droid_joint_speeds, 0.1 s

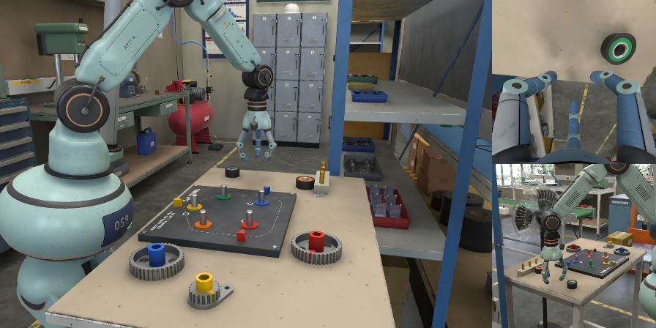R joints -41 27 104 -9 43 -108, 351 324 53, 0 0 -100, -91 41 0, 60, tips 0 -38 147, 32 19 148, -33 19 147. Torso joints 251. Base. Camera 573 -834 359, -21 94 -27, 98 22 0

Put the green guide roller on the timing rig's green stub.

[-0.03, -0.29, 0.45, -0.04, -0.14, 0.73, 0.58, 0.000, 0.000, 0.000, 0.000, 0.000, 0.000, 0.000, 0.000, 0.000, 0.000, 0.000, 0.000, 0.00]
